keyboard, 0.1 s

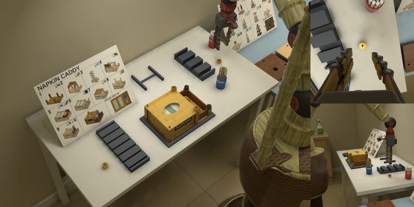R 341 1312 1564, 0 100 0, 91 0 41, 46. Base. Camera 1447, 0 75 66, 100 0 0

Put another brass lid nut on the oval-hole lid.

> d1 f15 w1
